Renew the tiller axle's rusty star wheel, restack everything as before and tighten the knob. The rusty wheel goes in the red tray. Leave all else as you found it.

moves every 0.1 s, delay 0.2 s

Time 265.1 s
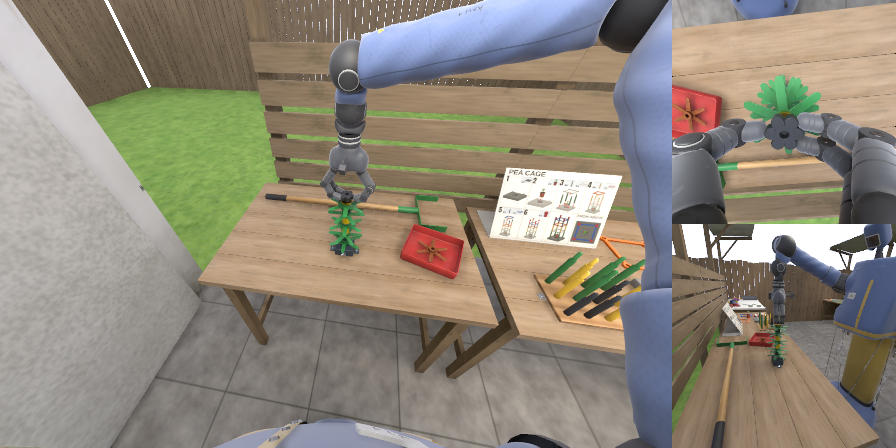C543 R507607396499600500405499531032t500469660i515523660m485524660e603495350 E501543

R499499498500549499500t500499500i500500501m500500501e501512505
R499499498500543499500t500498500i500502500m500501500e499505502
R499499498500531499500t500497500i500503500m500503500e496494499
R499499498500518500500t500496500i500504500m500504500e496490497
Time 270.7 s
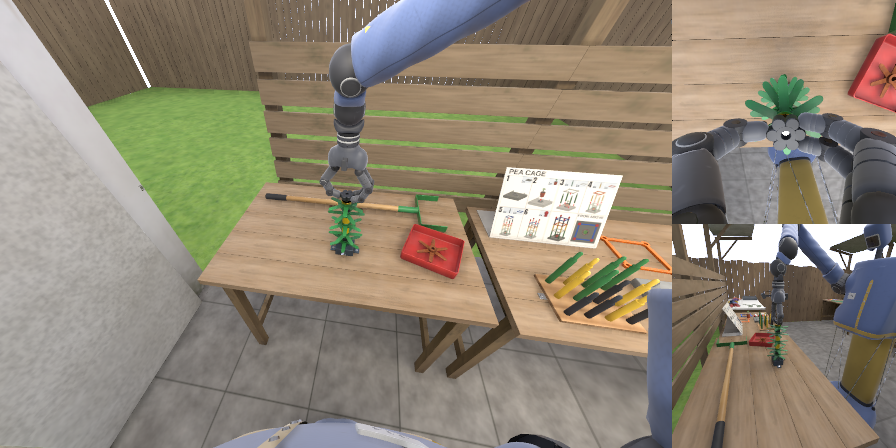C543 R507607396500600499594500467032t500471659i515525660m485526660e587468339 E501543

R499499498501551499500
R499498498500550499500
R499499498500551500500e511517509
R499499497500551500500
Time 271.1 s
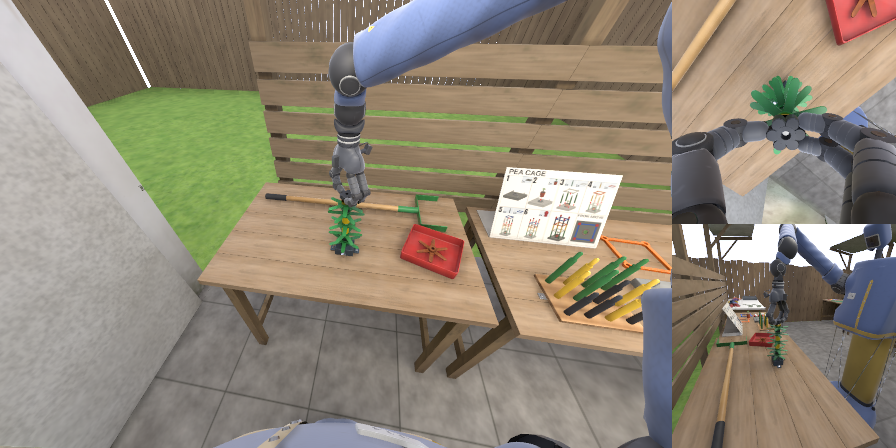C543 R507607396500600500546500411032t500471659i515525660m485526660e592474342 E501543

R499499497500551499500e508516508
R498499498500550499500
R498499497500551499500e507516507
R498499498500551500500
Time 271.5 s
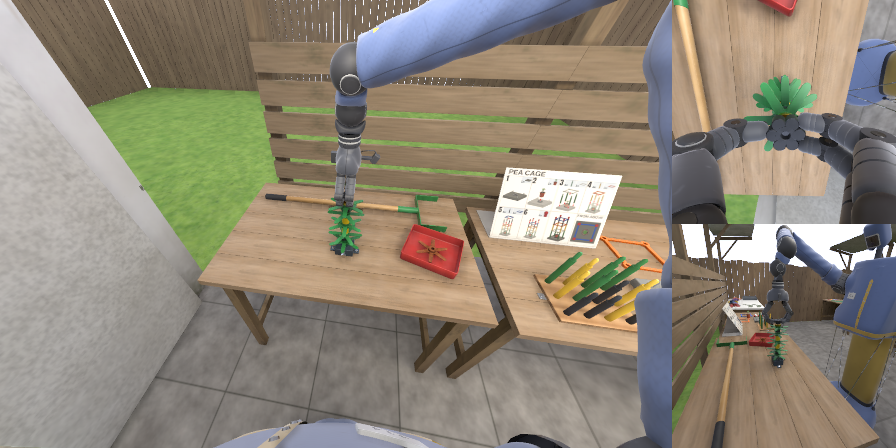C543 R507607396499600500482500402032t500471659i515524660m485526660e597481345 E501543

R498499498500550500500e505514506
R498499498500549499500
R497499498500548499500
R497499498500548500500e505515506
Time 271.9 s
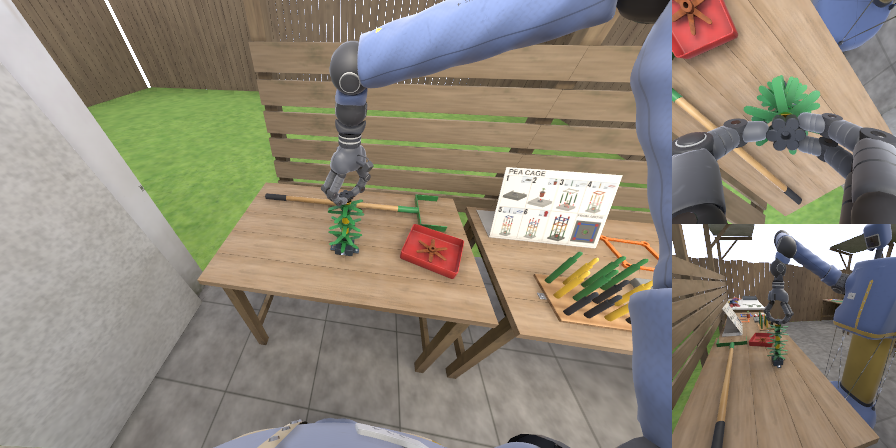C543 R507607396499600500415499448032t500471659i515525660m485526660e600487347 E501543

R497499498500548500500
R497499499500548499500
R497499499500549499500e502513506
R497499499500549499500
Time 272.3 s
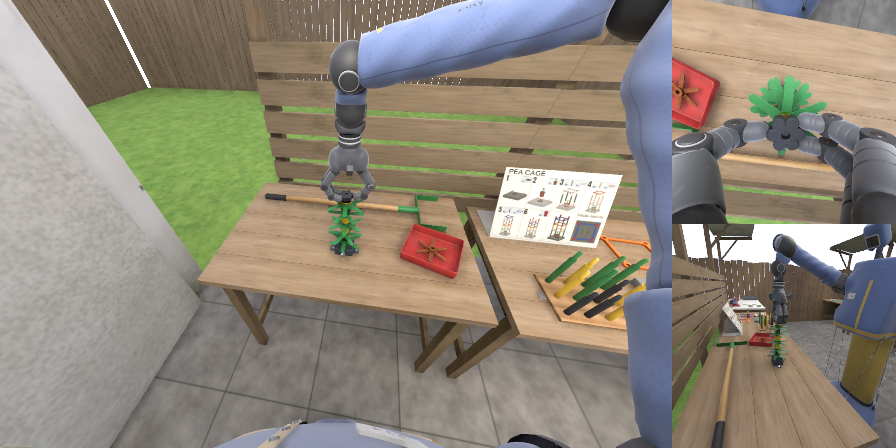C543 R507607395499600500401499516032t500471659i515524660m485526660e602492349 E501543

R497499499500549500500t500509496i500494498m500493498e503512505
R498499499500548500500t500502499i500499499m500498499
R498499500500546499500t500499500i500501500m500501500e501510504
R498499500500536499500t500498500i500502500m500502500e498499500
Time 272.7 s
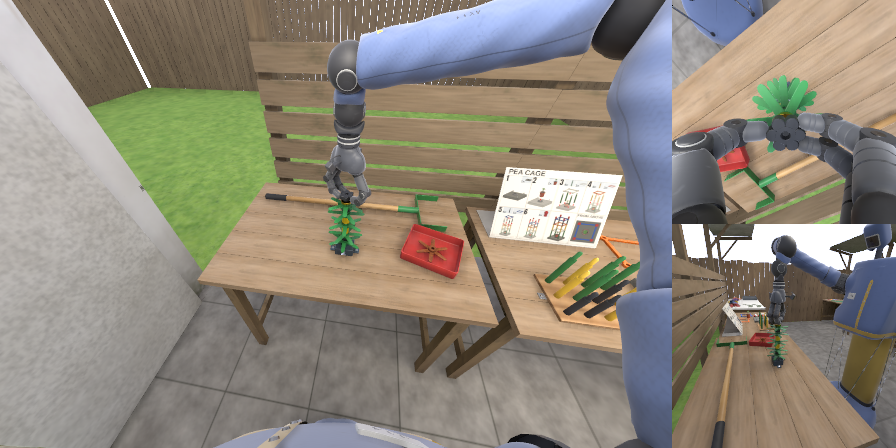C543 R507607395500600500430500571032t500471659i515524660m485526660e603497352 E501543

R498499499500524499500t500497500i500504500m500504500e496490497
R499499499500512500500t500496500i500508500m500506500
R499499499500504500500t500493502i500511502m500507501
R500499499t500496501i500508502
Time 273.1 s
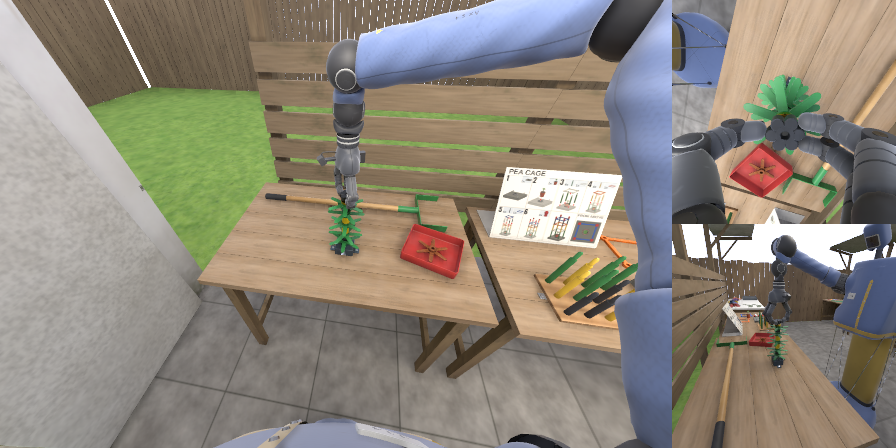C543 R507607395500600500482500598036t500468660i515526660m485528660e602497351 E501543

Ri500504501
Rt500501499
hold
R499498499501489500500t500498504i500503505m500503505e499497499
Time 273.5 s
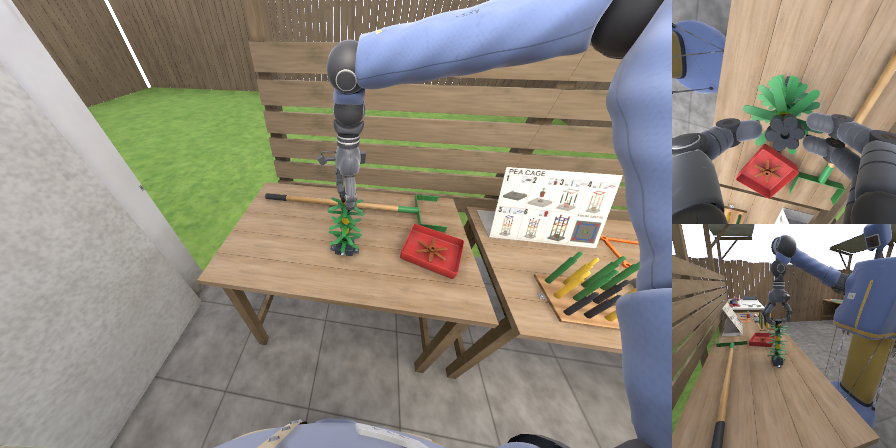C543 R507607395500600500489500599050t500462661i515536661m485535661e602496351 E501543

R499499499500470500500
R499499499500456500500e498490496
R499499499500451501500
R500498499500451500500e497489495
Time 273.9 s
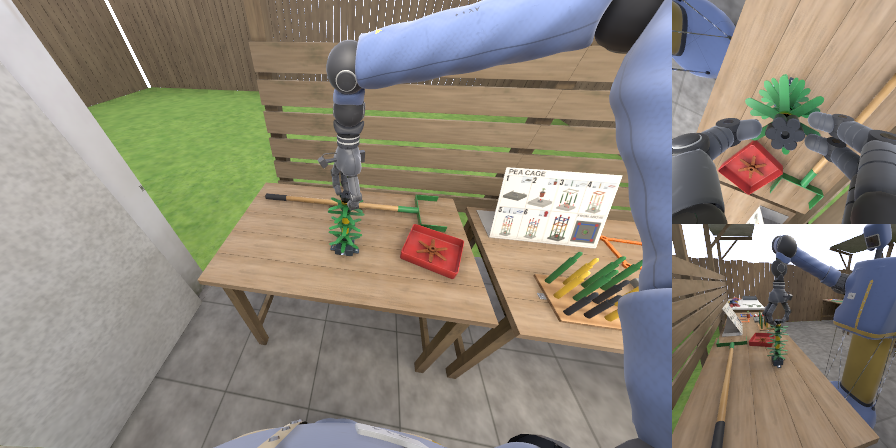C543 R507607395500600500469500595054t500461663i515538665m485538665e602495351 E501543

R500499499500451500500
R499498500500452500500e495489496
R499498500500451501500
R499499499500451500500e495489496
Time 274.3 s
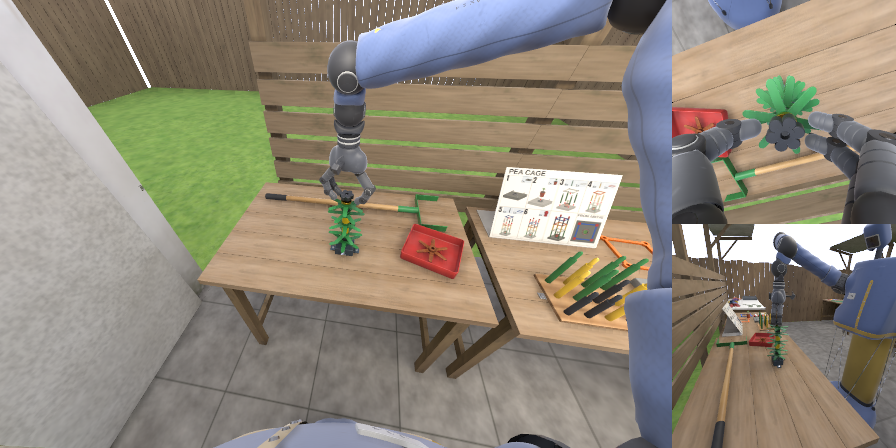C543 R507607395500600500410500543055t500461665i515539666m485538666e600489349 E501543

R499499499500451500500
R499498499500451500500e492487495
R499499499500451500500
R499498500500451500500e492487495
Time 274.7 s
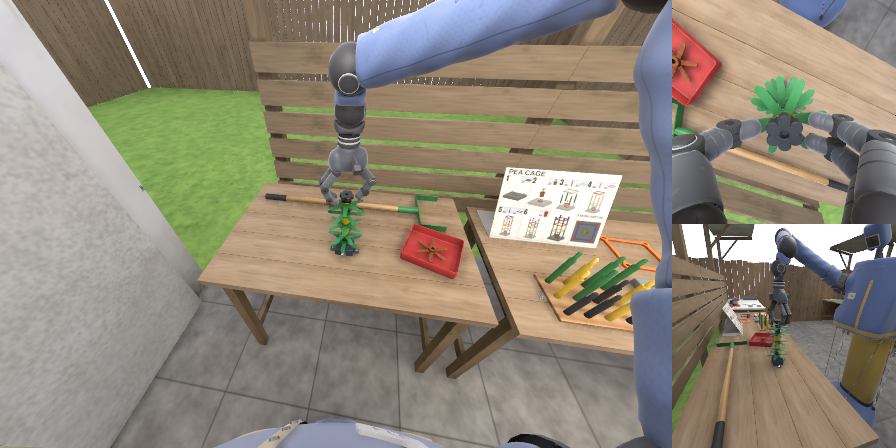C543 R507607396500600500404500472055t500461664i515539666m485538666e598484346 E501543

R499499500500451501500
R499498499500450501500e491487494
R499499499500449500500
R498498499500448500500
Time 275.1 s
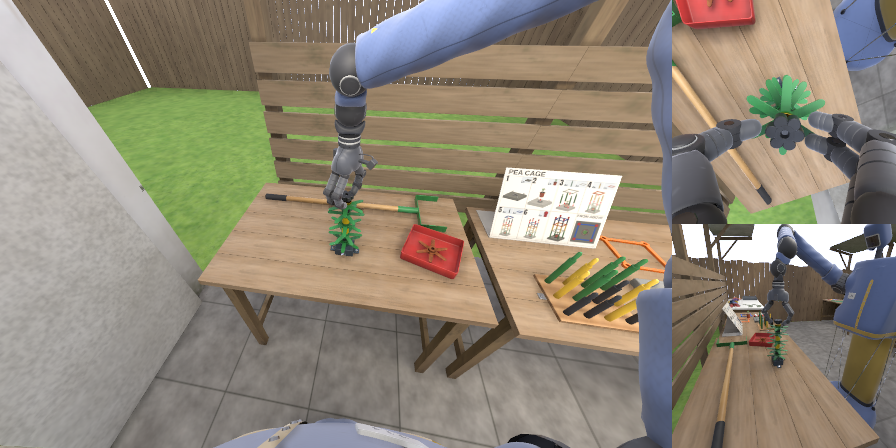C543 R507607396499600500447499415055t500461664i515539666m485538666e595478344 E501543

R498498499500448500500e488487494
R499499499500448501500
R498498499500449501500e487486493
R499499499500450500500
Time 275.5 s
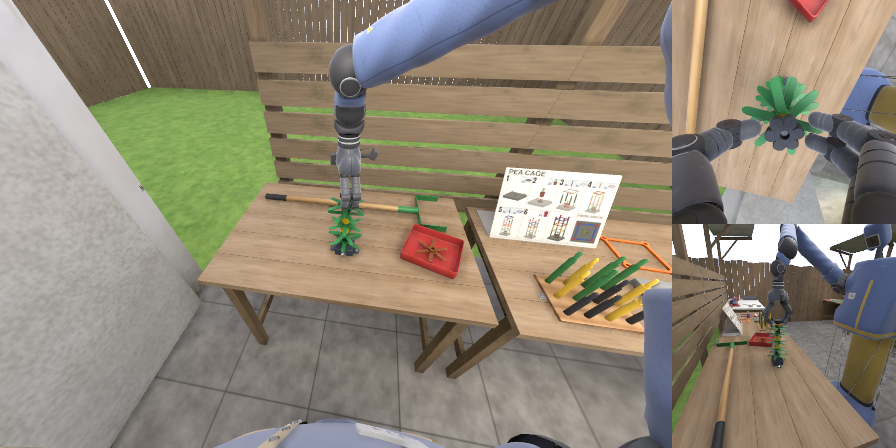C543 R507607396500600499521499402055t500461664i515539666m485538666e590472341 E501543

R498498499500448500500e484485492
R498499498500448501500
R499498499500449501500e486487492
R500499498500449500500
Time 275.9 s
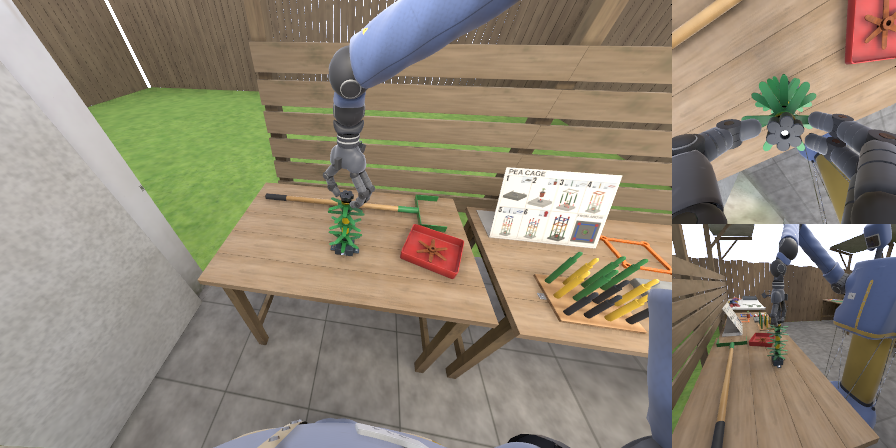C543 R507607396500600499577499436055t500461664i515539666m485538666e584465337 E501543

R499498498500449500500t500500499i500498497m500499497
R499498498500449501500t500503497i500499500m500499500e483488492
R499498499500449501500t500505498i500496499m500497499
R499499499500457500500t500503497i500499500m500499500e489494496
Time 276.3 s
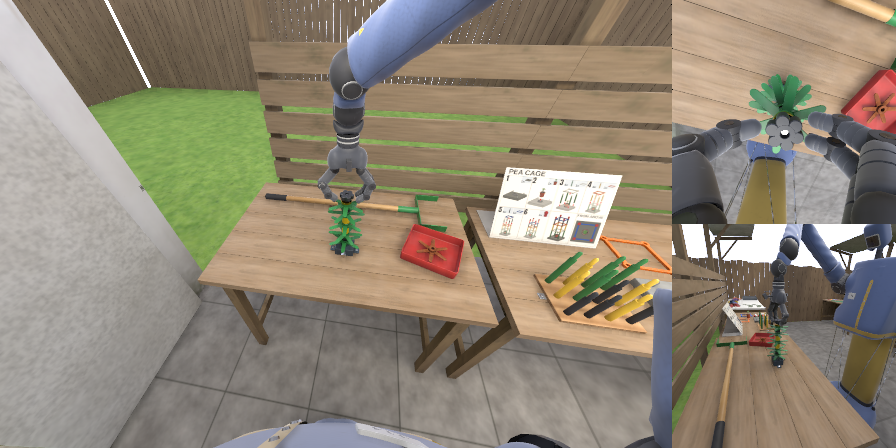C543 R507607396501600499600499506055t500461664i515538666m485538666e577459333 E501543

R499499499500470500500t500504500i500495498m500495498e502503503
R500499499500481500500t500498500i500498495m500497495e509507506
R500499499500488500500t500508498i500490496m500490496e509508506
Rt500508497i500491497m500491497
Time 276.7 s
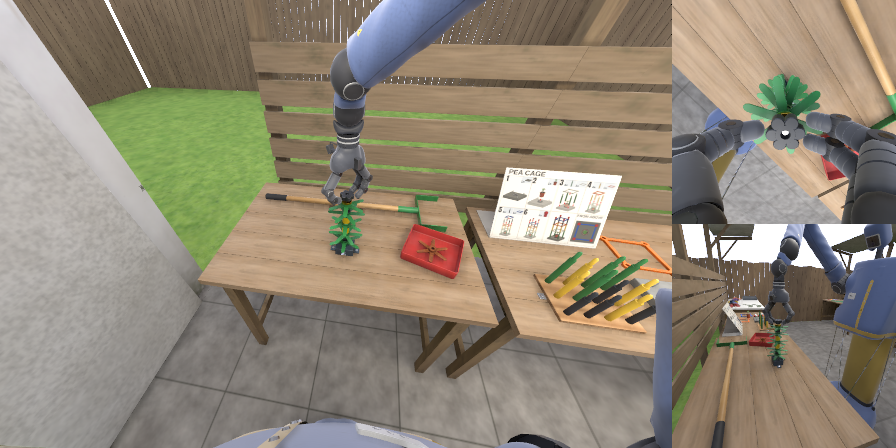C543 R507607396501600500578500563048t500465661i515536665m485536664e573456331 E501543

R498499499500502500500i500490499m500489499
R498498499500517500500t500498500i500499499m500499499
R499498500500536500500t500502498i500497497m500498497
R499498500500549500500t500507497i500494496m500494496
